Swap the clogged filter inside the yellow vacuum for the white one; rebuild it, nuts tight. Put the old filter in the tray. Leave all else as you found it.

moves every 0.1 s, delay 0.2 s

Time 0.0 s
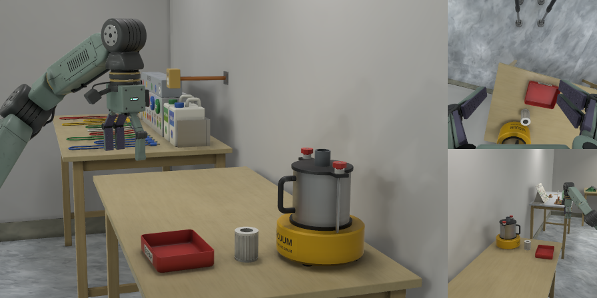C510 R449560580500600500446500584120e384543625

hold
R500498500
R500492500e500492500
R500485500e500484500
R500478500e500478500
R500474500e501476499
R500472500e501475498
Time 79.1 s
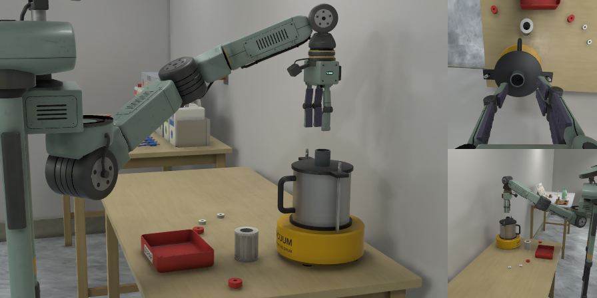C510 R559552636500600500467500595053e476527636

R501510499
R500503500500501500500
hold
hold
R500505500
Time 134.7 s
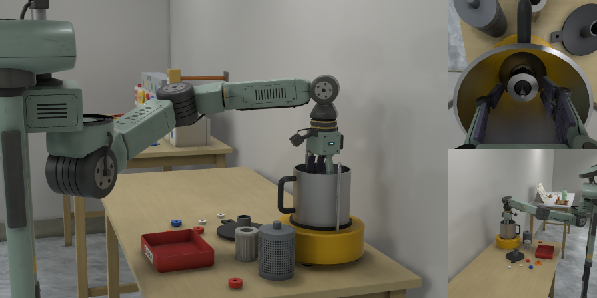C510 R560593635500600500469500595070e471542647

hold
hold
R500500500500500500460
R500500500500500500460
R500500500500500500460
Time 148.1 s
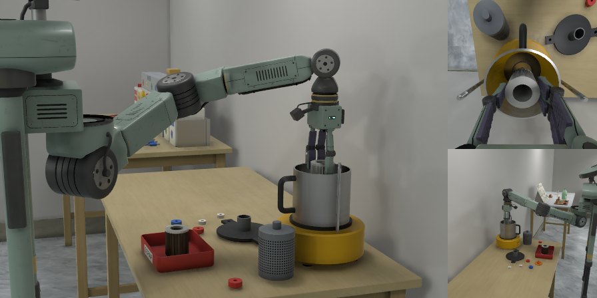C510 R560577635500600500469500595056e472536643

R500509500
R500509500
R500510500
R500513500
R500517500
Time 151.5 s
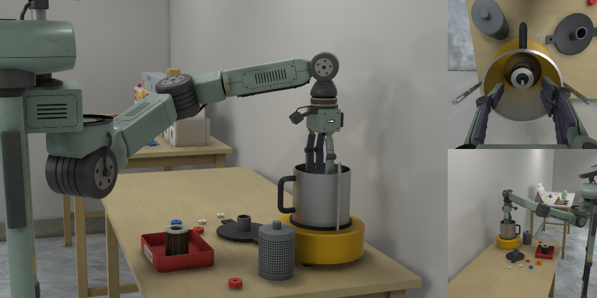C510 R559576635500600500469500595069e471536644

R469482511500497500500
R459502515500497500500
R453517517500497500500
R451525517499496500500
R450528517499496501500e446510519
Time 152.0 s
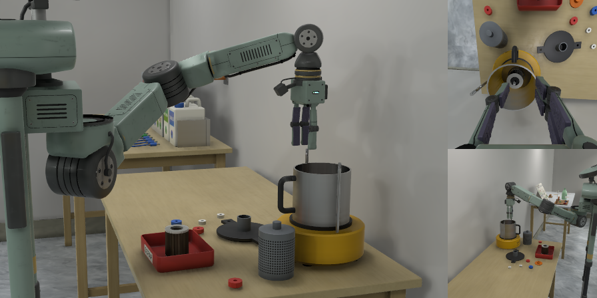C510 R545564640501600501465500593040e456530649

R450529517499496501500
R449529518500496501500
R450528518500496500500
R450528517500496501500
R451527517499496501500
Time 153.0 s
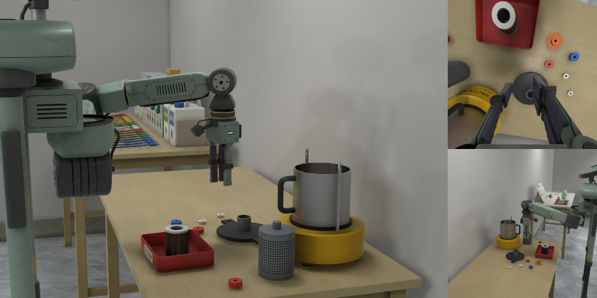C510 R496591657501600500452500588039e407545656

R452527517500496501500
R453529517500496501500
R460535514500496500500
R471538510500497500500
R483533506500498501500
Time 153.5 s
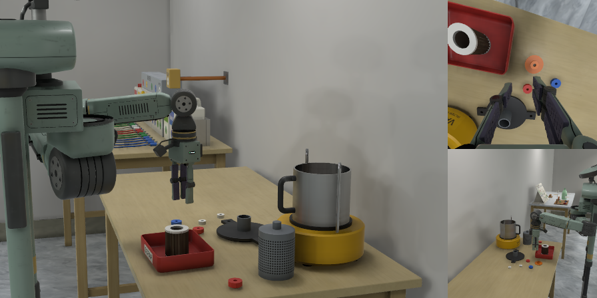C510 R471605666500600500446500584039e383555649

R493523502500499501500
R499511500500499500500
hold
hold
hold
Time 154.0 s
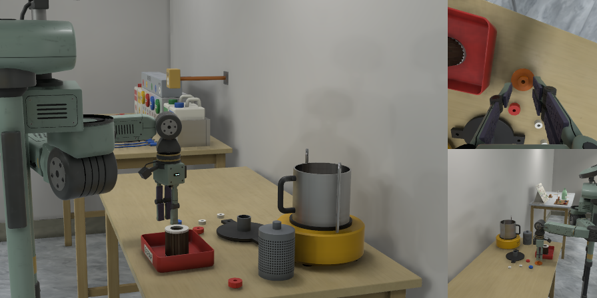C510 R463620668500600500443500582039e376562645

R500505500
R499510500
R499515500
R500516500
R500514500
R500511500
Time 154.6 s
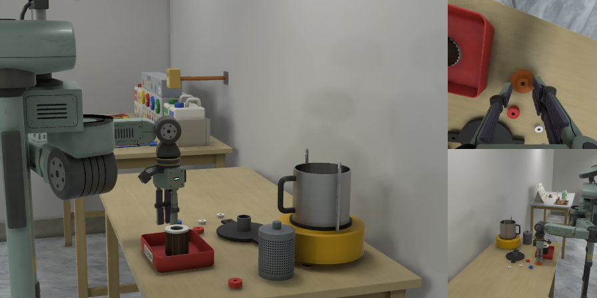C510 R463623669500600500443500582039e375564645

hold
R500502500
hold
R500500500500500500477
R500500500
hold
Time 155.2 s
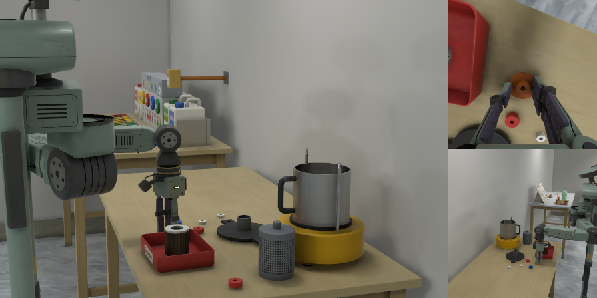C510 R463628668500600500443500582039e375566645

hold
hold
hold
hold
hold
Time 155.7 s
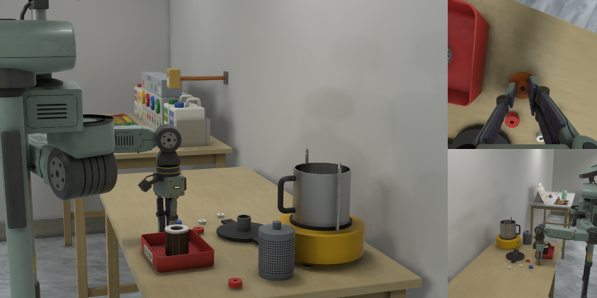C510 R463628668500600500443500582023e375566645

hold
hold
R500494500
R500485500
R503472499500501500500
R507462498500502500500
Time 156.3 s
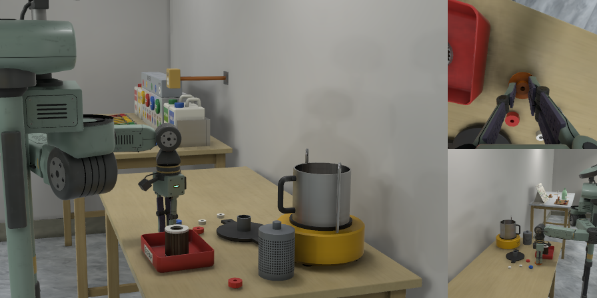C510 R463625668500600500443500582022e375565645

R515455495500503500500
R523454492500504501500
R533459489500504501500
R541465486500504500500
R545470484500504500500
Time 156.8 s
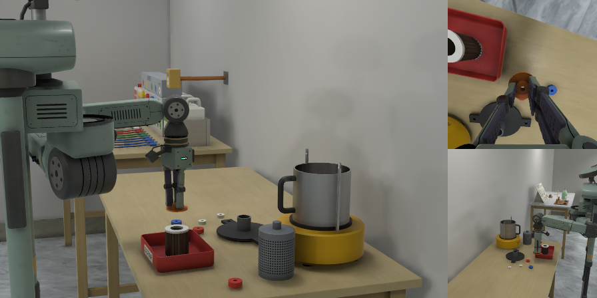C510 R470606666500600500447500585022e380556647

R547472484500504500500
R547474484500503499500
R548474484500503499500
R547474484500503499500
R546474484500504500500
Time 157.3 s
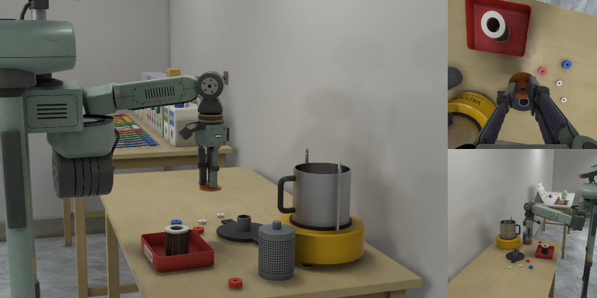C510 R493591658500600500452500588022e402545655

R547474483500504500500e548481500
R548474483500504500500e549480496
R547474484500503499500
R547473484500503499500
R547474484500503499500
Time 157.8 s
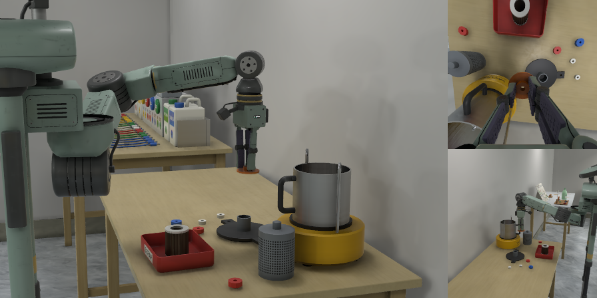C510 R517577650499600500458500591022e427536656

R546475484500504499500
R547474484501504499500
R546476485501504500500
R545483484501503500500
R542494485500503499500
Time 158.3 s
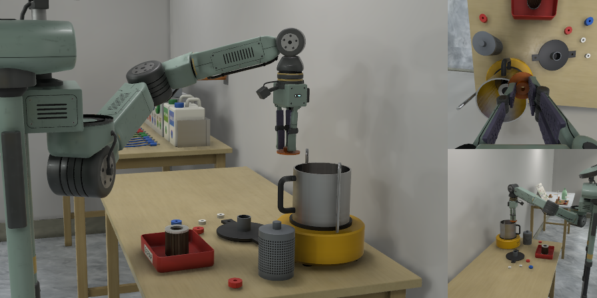C510 R544562640499600500465500594022e459528647

R534512489500503499500
R523529493501503499500
R513540497
R505540499
R500532501
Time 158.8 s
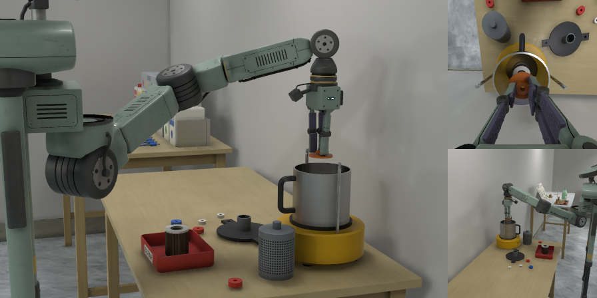C510 R559567635500600500469500595022e473531641

R499521500
R499511500
hold
hold
hold
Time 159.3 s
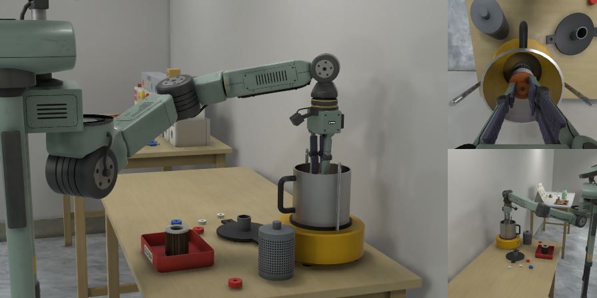C510 R560580635500600500469500595022e472537644

R500500500
R500501500
R500503500
R499505500
R499506500
R500506500
R501505500
R500506499
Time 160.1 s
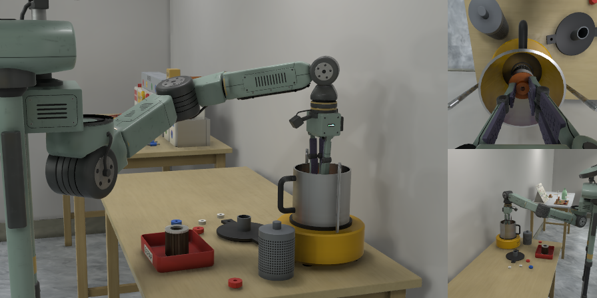C510 R559581635500600501469500595022e471538645

R500506499
R500506500
R500505500
R500505500
R500505500
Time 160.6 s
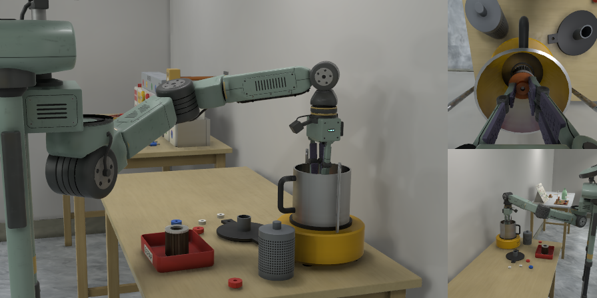C510 R559584635500600500469500595022e471540646

R500506501
R500506500
R500506500
R500504500
hold
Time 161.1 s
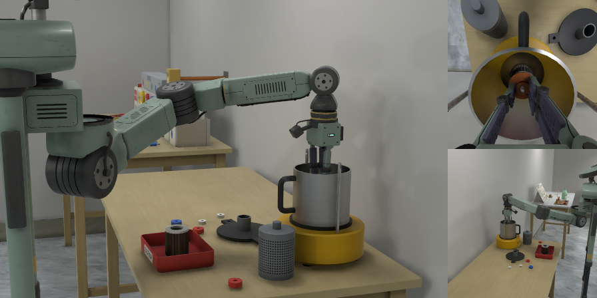C510 R559587635500600500469500595022e471541646

hold
R500500500
hold
R500500500500501500516
hold
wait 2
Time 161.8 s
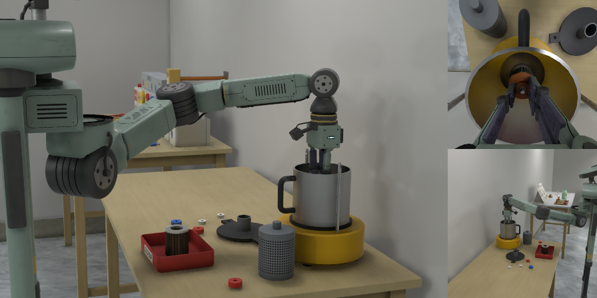C510 R559588635500600500470500595023e471541646

hold
hold
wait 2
R500493500
R500484500
R500472500
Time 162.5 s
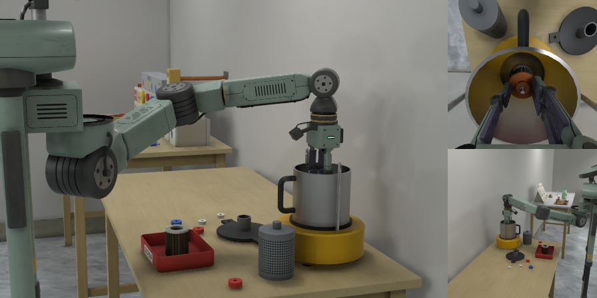C510 R559588635500600500470500595039e471541646

R499464500
R499456500
R496455502500500500505
R488463507
R478473514
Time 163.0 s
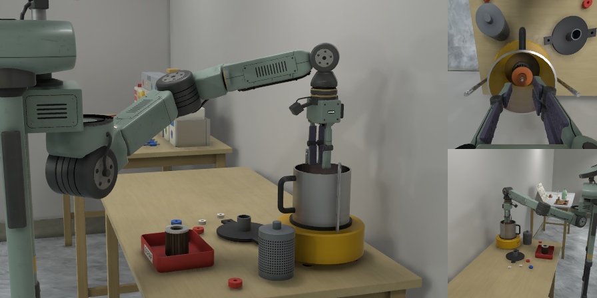C510 R559571635500600500470500595039e472535643

R467493521e468493514
R460510525
R456522527500498501500
R457525526499495501500
R456527526499492501500
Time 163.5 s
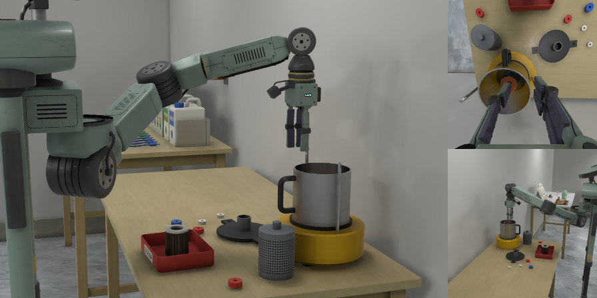C510 R544565644501600501470500595044e460530647

R457527526500490500500
R457527526500488500500
R457527526500488500500
R456527527499487501500
R458526526499488501500
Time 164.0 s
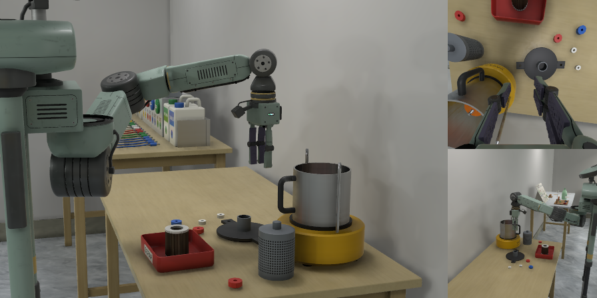C510 R522579658501600500454500589044e436536656

R457527527500488501500
R456527526500488500500
R457526526500488500500e459511496
R457527526500488500500e462510494
R458526526500488501500
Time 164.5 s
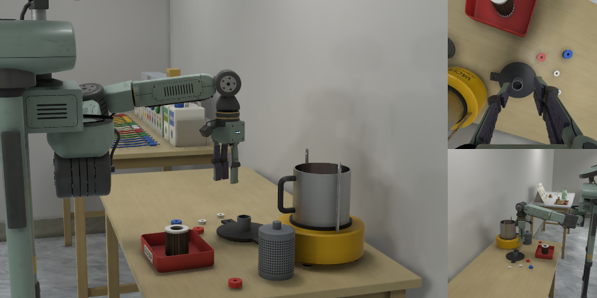C510 R499593671501600500436500577044e413544657

R456527527500487501500
R458525526500488500500
R457527526500488500500
R461527523500489500500
R467527520501490500500
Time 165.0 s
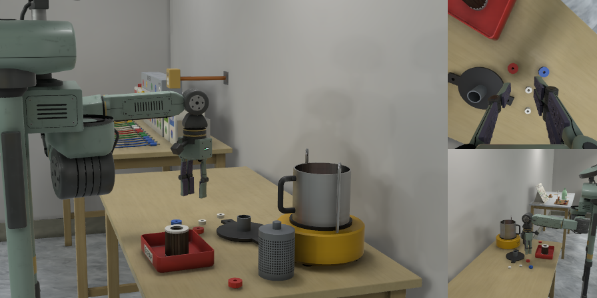C510 R477607685500600500421501561044e394550653

R479524513501492501500
R491519505500495501500
R498511501
hold
hold
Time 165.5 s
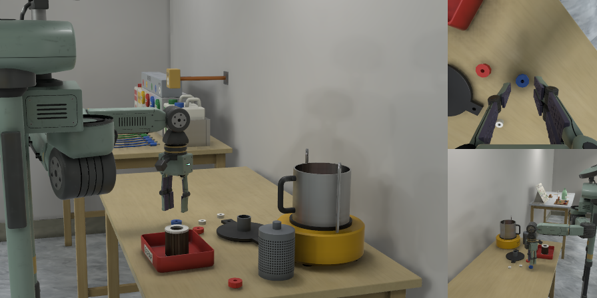C510 R465619692500600499413500549044e385556650

hold
R500506500
R500512500
R500517500
R500518500500501500500
R500517500
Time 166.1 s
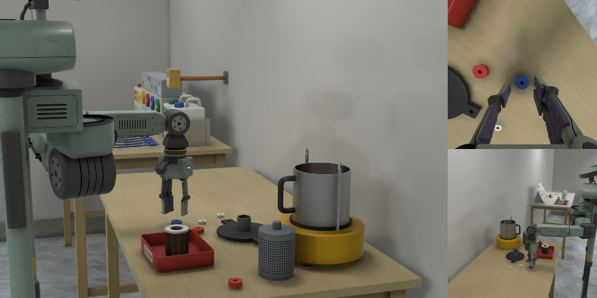C510 R465621692500600500413500549044e385558650

R501513500
R500507500
hold
hold
R500499500500500500480
